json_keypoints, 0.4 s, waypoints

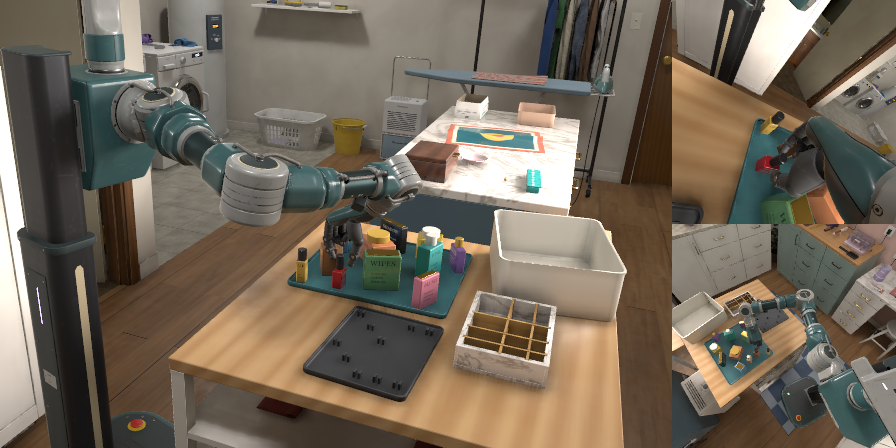R 254 -460 72, 0 4 -100, 0 100 4, 17, tips 14 24 124, 15 69 126, 6 44 74, -10 40 66, -22 39 59. Base. Camera -724 -1141 618, 76 54 -37, 59 -80 4
{"arm": {"points": [254.3, -464.8, 192.1, 254.4, -478.2, 71.4, 254.5, -440.9, 73.0], "thumb": [14.5, 24.0, 124.5], "index": [14.9, 68.6, 125.8], "middle": [5.9, 44.1, 74.0], "ring": [-9.7, 40.4, 65.6], "little": [-21.7, 38.9, 59.4]}, "base": [0.0, 0.0, 0.000]}

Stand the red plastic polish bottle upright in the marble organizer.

{"arm": {"points": [255.0, -464.4, 191.9, 254.6, -472.2, 71.5, 254.8, -446.6, 72.5], "thumb": [15.5, 31.9, 124.5], "index": [16.0, 58.1, 126.0], "middle": [5.7, 44.0, 73.9], "ring": [-9.7, 40.4, 65.8], "little": [-21.5, 38.9, 59.5]}, "base": [-0.6, -0.3, 0.000]}
